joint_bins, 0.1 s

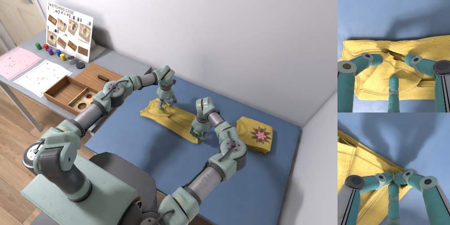R joints 91 23 -106 73 -111 92 22, 589 -147 20, -2 -1 -100, -100 0 2, 3, tips 0 -11 143, 7 4 142, -7 4 142. L joints 89 4 -102 34 -111 98 -63, 667 106 36, 0 0 -100, 47 -88 0, 41, tips 0 28 146, 25 -14 146, -24 -14 146. Torso joints 300. Base. Camera -24 -304 1016, 53 30 -79, 50 -86 1

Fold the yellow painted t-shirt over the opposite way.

128 128 128 128 128 128 128 18 128 128 128 128 128 128 128 128 128 127 128 128 129 128 127 129 72 128 128 128 128 128 128 128 128 128 128 128 128 128
